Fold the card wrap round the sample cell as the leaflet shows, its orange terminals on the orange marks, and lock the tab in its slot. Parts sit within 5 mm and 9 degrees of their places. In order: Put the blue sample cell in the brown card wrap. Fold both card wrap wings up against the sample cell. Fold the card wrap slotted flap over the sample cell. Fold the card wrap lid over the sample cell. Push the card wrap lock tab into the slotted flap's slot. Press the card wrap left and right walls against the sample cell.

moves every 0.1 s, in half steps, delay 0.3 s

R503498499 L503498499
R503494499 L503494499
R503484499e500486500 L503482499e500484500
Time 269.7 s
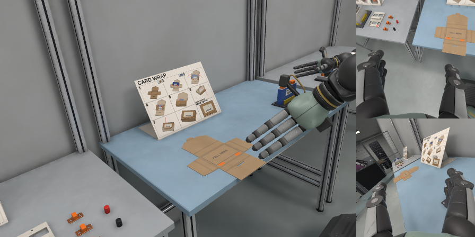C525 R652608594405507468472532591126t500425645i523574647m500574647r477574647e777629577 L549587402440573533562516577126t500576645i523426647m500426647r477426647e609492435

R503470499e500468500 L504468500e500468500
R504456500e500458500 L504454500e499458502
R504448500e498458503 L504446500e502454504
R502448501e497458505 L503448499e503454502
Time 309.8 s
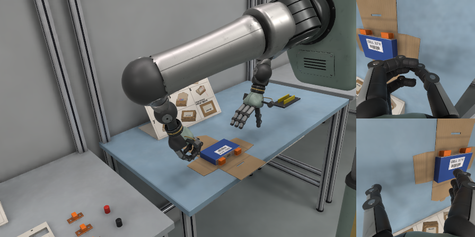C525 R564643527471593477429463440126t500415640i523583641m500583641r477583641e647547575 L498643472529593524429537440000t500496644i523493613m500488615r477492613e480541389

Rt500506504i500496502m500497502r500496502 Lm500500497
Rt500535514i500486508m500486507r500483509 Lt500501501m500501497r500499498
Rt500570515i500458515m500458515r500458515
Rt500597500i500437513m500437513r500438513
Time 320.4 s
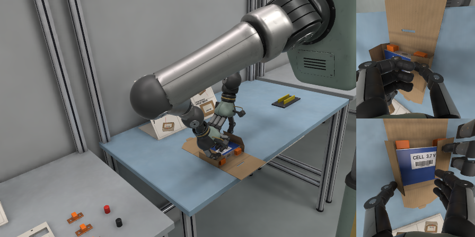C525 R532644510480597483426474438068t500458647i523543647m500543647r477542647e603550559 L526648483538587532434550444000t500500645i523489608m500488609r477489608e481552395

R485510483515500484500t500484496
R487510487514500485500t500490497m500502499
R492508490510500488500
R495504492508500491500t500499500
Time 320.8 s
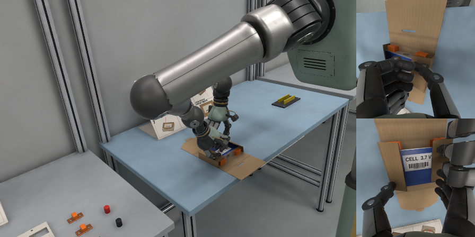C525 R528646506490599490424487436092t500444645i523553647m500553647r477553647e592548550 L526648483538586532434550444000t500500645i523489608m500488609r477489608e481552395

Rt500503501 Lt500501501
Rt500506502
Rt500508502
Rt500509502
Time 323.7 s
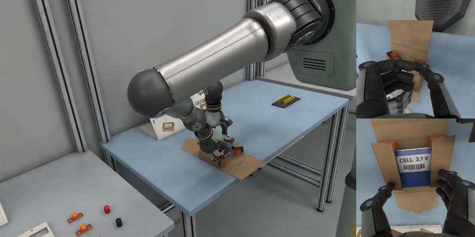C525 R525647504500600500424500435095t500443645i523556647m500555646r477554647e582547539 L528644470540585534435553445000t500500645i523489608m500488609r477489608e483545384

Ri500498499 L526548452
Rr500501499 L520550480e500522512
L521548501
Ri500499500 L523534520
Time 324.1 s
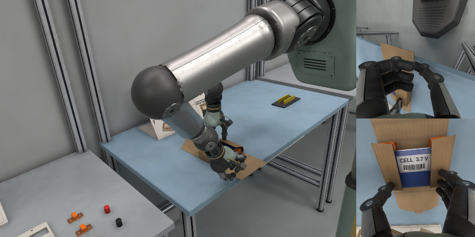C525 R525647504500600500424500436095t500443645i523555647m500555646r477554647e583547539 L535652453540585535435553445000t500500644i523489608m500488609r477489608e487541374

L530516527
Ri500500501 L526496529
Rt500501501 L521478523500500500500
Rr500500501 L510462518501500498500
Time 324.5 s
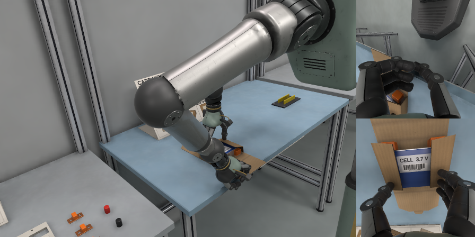C525 R525647504500600500424500436095t500443645i523554646m500555646r477555646e583547539 L540661455540585535436553445000t500500645i523489608m500488609r477489608e487549379

L496446517503500495500
L485438519506500494500t500499501
L479436525505500496500
L475440531
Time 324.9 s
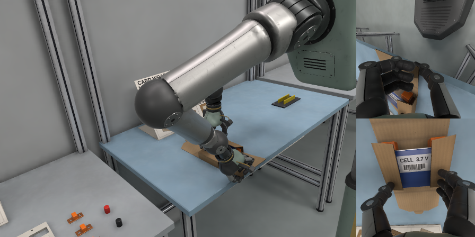C525 R525647504500600500424500436095t500443645i523555647m500555646r477556646e583547539 L543656459541584535436554446000t500501645i523489608m500488609r477489608e487549380

L469444540501500498500
Ri500501500 L465454547t500498499
Rt500501499r500499499 L461466549
L457476551
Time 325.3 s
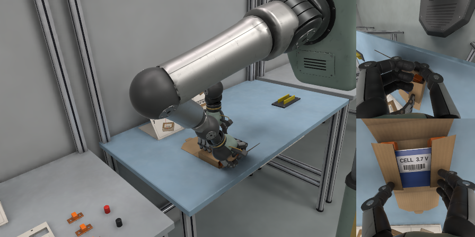C525 R525647504500600500424500436095t500443645i523555647m500555646r477556647e582547539 L536641466543582538438558447000t500501646i523489608m500488609r477489608e485542378

L459490552t500498499
L462500547e487510539
L471502538t500499499
L483502522
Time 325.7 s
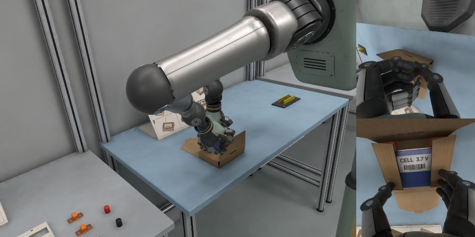C525 R525647504500600500424500435095t500443645i523555647m500555646r477554646e583547539 L527637476544582538438558447000t500500645i523489608m500488609r477489608e483543384

Ri500499500 L493502510
hold
Lt500501500
hold
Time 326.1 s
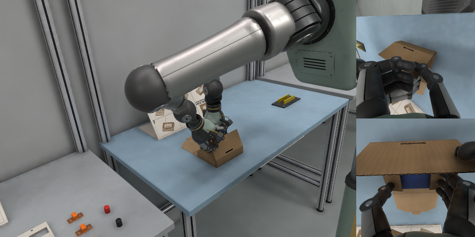C525 R525647504500600500424500435095t500443644i523556647m500555646r477554646e583547539 L523637481544582537438558447000t500499644i523489608m500488609r477489608e481544388

Rt500501501r500501501
hold
Ri500498500 Lt500501501
hold
R502498501t500497500i500502500m500503500r500503499
R501492506t500493500i500507500m500506500r500506499 L498502503500502500500t500502501
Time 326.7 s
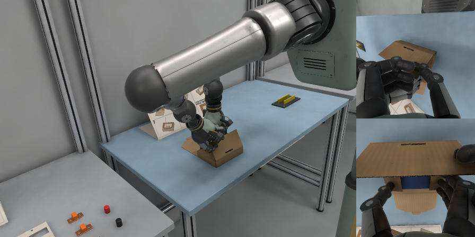C525 R525647504500600500424500435095t500443645i523555646m500555646r477556647e583547539 L523637482544582538438558447000t500499644i523489608m500488609r477489608e481544388

R501484510t500488500i500511500m500510500r500509500 L495504508500504500500
R499476513500498500500i500512500m500511500r500511500 L491506511500506500500
R502470516t500489499i500513499m500511500r500511500 L490510512499506502500r500499501
R514468523502498504500t500491500i500513499m500507501r500507501 L490514512499504502500
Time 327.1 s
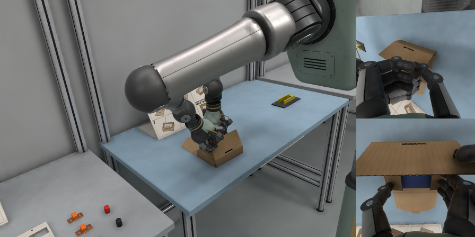C525 R525646505500600500424500436102t500440645i523559647m500559646r477559646e583547540 L522637482544582537437558448000t500499645i523489608m500488609r477489608e481544389

R529468528503498507500i500513498m500505500r500506500e524464544 L491518513500504500500
R544466535503498509500i500510497e535458556 L491522511
R556470534505498510500i500505498r500501500e550468563 L492522512t500504502r500501500
R569484523508498513500i500503498m500501500 L496522509
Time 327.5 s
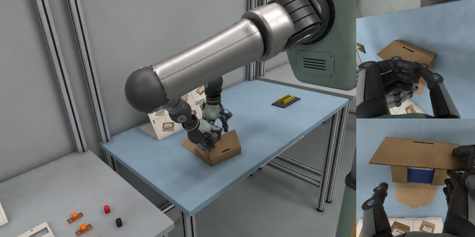C525 R526641510499600501424500435126t500427645i523575646m500572647r477572647e584543543 L520639484546581535435558451000t500499644i523489608m500488609r477488609e481546392

R581500507510498514500 L496520509
R596514491514496516500 L496520507t500509506
R607522479515492517500 L494520506t500512508
R605522475517492518500i500505496 L497518505t500516509
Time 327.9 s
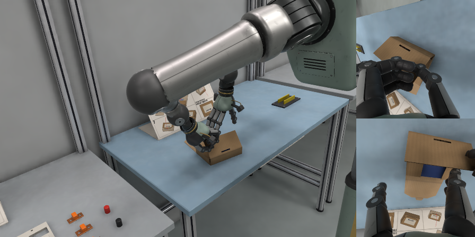C525 R539636517488599508423496437126t500424645i523581645m500574647r477574647e597537558 L519643486547581535435559452000t500490638i523489608m500488609r477489609e480548395

R592522476516494515500i500506495 L499514502t500518510
R576524475512496510500i500506494e500526493 L500512500
R553522473506498506500i500507493e493522488 L501510498t500517508
R535518475i500506492 Lt500516507
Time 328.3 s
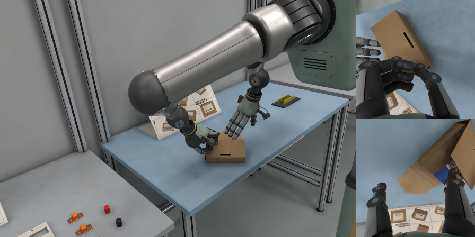C525 R560641513476595519425494434126t500424645i523577647m500574647r477574647e603543562 L518646487547581535435558451000t500495642i523489608m500488609r477489609e480550396

R518512483i500496500
R509506494i500493504
Ri500493506
L502504497499500502500t500508503
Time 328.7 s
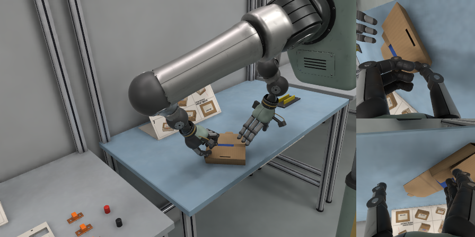C525 R568645509473594521426493433126t500424645i523581641m500574647r477574647e602547559 L517646488546581535435558451000t500504647i523489608m500488609r477489609e481550397

Ri500497502 Lt500507502
Lt500506502
Lt500505502
Lt500504501
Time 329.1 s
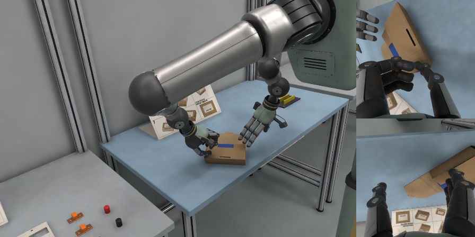C525 R568645509473594521426494433126t500424645i523574647m500574647r477574647e602547559 L517646488546581535435558451000t500505648i523489608m500488609r477489609e481550397

Lt500503501
R501500491e490498493
R498500477e465486477 L505502496t500502500
R490498460e439476458 Lt500501500
R485498443e421472437 Lt500500499
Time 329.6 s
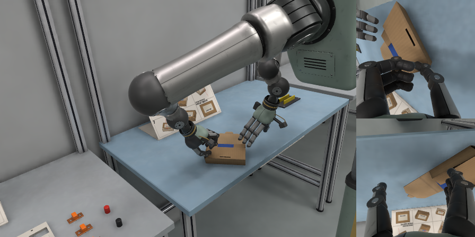C525 R568645508473594521426494433126t500425645i523574647m500574647r477574647e601547559 L517646488546582535435558451000t500504647i523489608m500488609r477489609e481550397

R484500430e415470419
R485500428e429484418 Lt500499500
R487502435e454504435
R488508445e470514447
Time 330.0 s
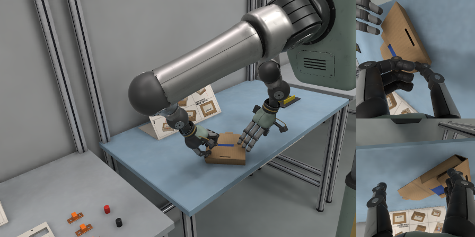C525 R565645497473594521426494433126t500425645i523574647m500574647r477574647e585542545 L517646487546582535435558451000t500502645i523489608m500488609r477489609e481550397

R493514462e485520464
R498524482e500528486 Lt500501501
R503524499e513530506 Lt500501501
R504516512e516518515
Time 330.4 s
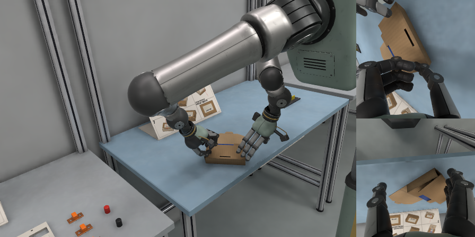C525 R562647485473594521426494433126t500425645i523574647m500574647r477574647e578544533 L517647487546582535435558451000t500500645i523489608m500488609r477489609e481550397

R509508520
R511502526
R514500530
R514500538
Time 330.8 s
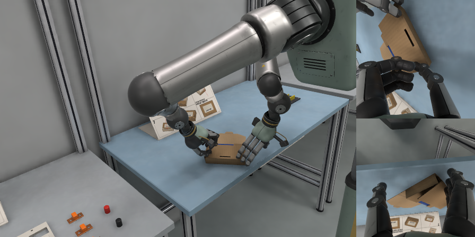C525 R562651487473594521426494433126t500425645i523574647m500575646r477574647e580548535 L517647487546582535435558451000t500500645i523489608m500488609r477489609e481550397

R513500539m500495502
R510500540m500494502
R507500540
R504500538m500494502r500497501
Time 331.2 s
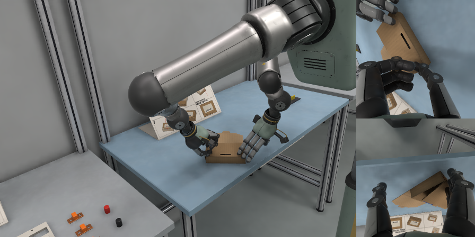C525 R564651494473594521426493433126t500425645i523574647m500578645r477576646e584546542 L517647487546582535435558451000t500500645i523489608m500488609r477489609e481550397

R503500540m500494502
R501502539m500495502r500496502e519482526
R498502539 Lt500501500
R494500539m500496502r500495502 Lt500500499
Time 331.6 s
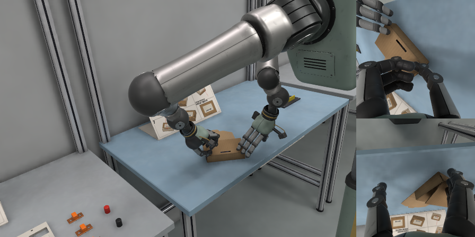C525 R565651502473594521426493433126t500425645i523574647m500574646r477576646e590544550 L517647487546582535435558451000t500500645i523489608m500488609r477489609e481550397

R491502540r500494502 Lt500499499
R489502538
R489502536m500498501e526502519
R492502528m500499501r500495502e527510520
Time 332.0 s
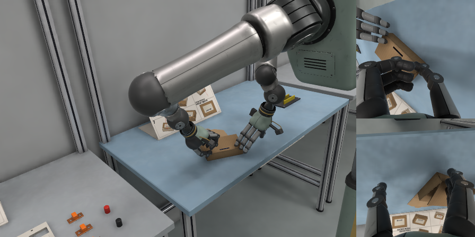C525 R564651508472594520426493433126t500425645i523574647m500572647r477576646e593541554 L517647487546582535435558451000t500501645i523489608m500488609r477489609e481550397

R495500518e520510513
R499500509m500501500e508508503
Rr500495502
Rm500501499
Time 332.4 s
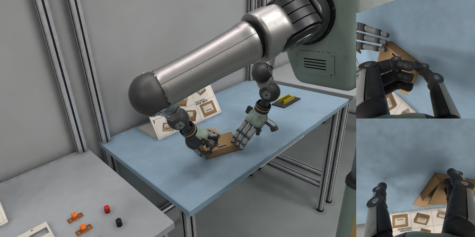C525 R562651515472594520426493433126t500425645i523574647m500571648r477574646e600540560 L517647487546582535435558451000t500500645i523489608m500488609r477489609e481550397

Rm500501499
Rm500502499
hold
hold
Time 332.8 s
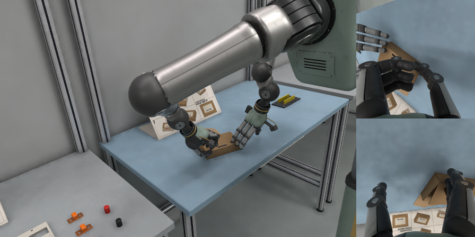C525 R562651515473594520426493433126t500425645i523574647m500572647r477574646e600541560 L517647487546582535435558451000t500500645i523489608m500488609r477489609e481550397

R501502503 L487494501499506502500
Rr500494502 L471490505498512503500
L453486517498522506500
R501502503 L443486532498528506500
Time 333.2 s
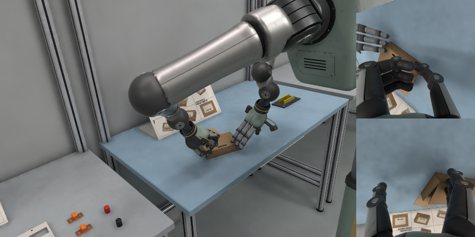C525 R562651515472594520426493433126t500425645i523574647m500574647r477574646e600541560 L517647487546582535435558451000t500500645i523489608m500488609r477489609e481550397

L448492559499530509500
L456498583499530509500e496500621
L462502595501530510500e503496635
L467506598502528511500
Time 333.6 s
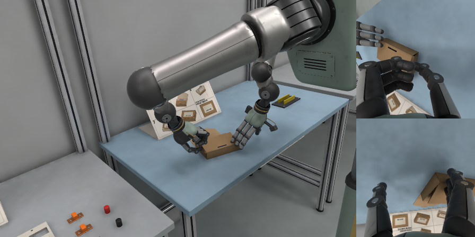C525 R562651515472594520426493433126t500425645i523574647m500574647r477574646e600541560 L505645494548584525423554465000t500500645i523489608m500488609r477489609e478550410

L490514586502526511500
L512518577501524510500
Rm500499500r500494503 L536522562502518508500
L553522546501512506500
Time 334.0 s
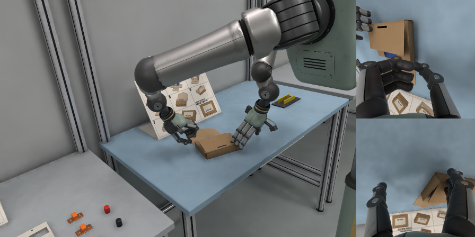C525 R562651515472594520426493433126t500425645i523574647m500575647r477574646e600541560 L498647514547587516414549483000t500500645i523489608m500488609r477489609e481549438

L559520526501506503500
L557514515501502503500
L547508502
R501502503 L534504491500496500500
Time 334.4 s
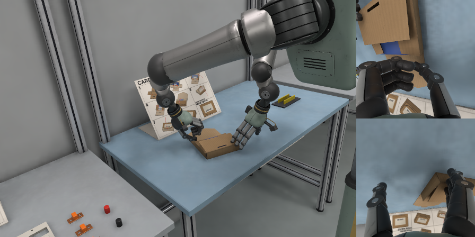C525 R562651515472594520426493433126t500425645i523574647m500575646r477574647e600541560 L506651524545588512412546492000t500500645i523489608m500488609r477489609e486551450

R503502502501500498500m500498501 L519502481500490500500
R508502503503498499500r500494502 L508500477500486500500
R509500504501498498500 L501498472500482500500
R511500502501496498500 L501498469500480500500
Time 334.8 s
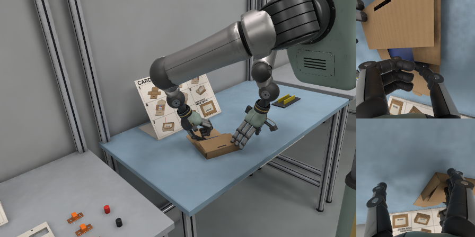C525 R562651515472594520426493433126t500425645i523574647m500575646r477574647e600541560 L515653524544589512411545491000t500500645i523489608m500488609r477489609e487554450

R511500502501496498500 L500500467500478500500
R511502505501496498500r500495501 L502500468501476498500
R511502505 L502500468501476498500
R511502505501498498500e516510508 L503500469500478500500
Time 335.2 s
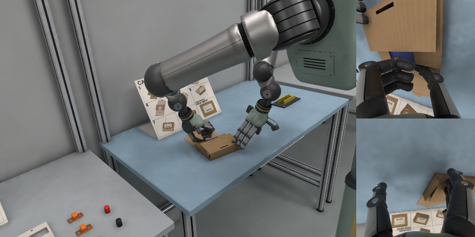C525 R563651516471594520429493430126t500425645i523574647m500573647r477574647e602540561 L515653518541589519414545477000t500500645i523489608m500488609r477489609e483556437

R508500505501496498500e524516511 L505500470498478499500
R510500507e522514510 L505498474498482499500
R507502504500498500500m500500499 L498496484500488500500
R505502503m500500499 L485490493
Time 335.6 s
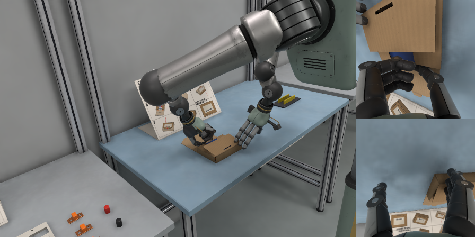C525 R565651516471594519431493428126t500425645i523574647m500573647r477574646e604541563 L514653513538589526418546464000t500500645i523489608m500488609r477489609e482557428

L468482505499502502500
Rm500501500 L452476519498510506500e493474533
Rr500496502 L444478528497526515500
L442482534496538521500
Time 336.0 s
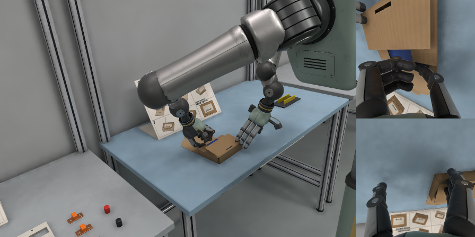C525 R566651517470594518432493427126t500425645i523574647m500573646r477573646e608542565 L511651511536589528421545459000t500500645i523489608m500488609r477489609e481556423

L441484540494546524500
L439486539494550527500
L442486539494550527500
L443486537494546527500
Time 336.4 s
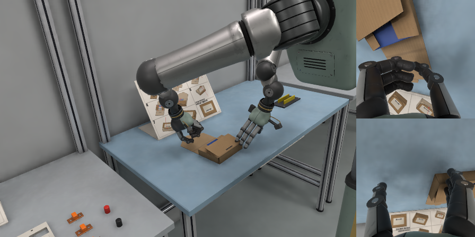C525 R566651517470594518432493427126t500425645i523574647m500574646r477574647e608542565 L499648517531593519410535476000t500500645i523489608m500488609r477489609e480551433

L457488529496536521500
L472492518497524515500
L487494508497512508500
hold
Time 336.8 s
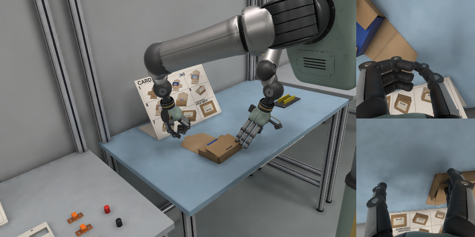C525 R566651517470594518432493427126t500425645i523574647m500575646r477574647e608542565 L486646525518598507402517509000t500500645i523489608m500488609r477489609e484544452

L501498498
hold
hold
hold
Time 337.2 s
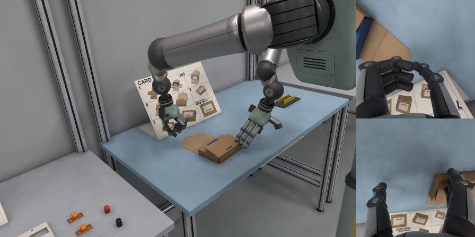C525 R566651517470594518432493427126t500425645i523574647m500575646r477574647e608542565 L483645526514599504402513516000t500500645i523489608m500488609r477489609e486542458

L510516507501502498500
L516532515499506497500
L516540513499506494500
R503502499501500498500r500495502 L509538504500502493500
L507534497498500492500
R501500498 L507522497499500490500
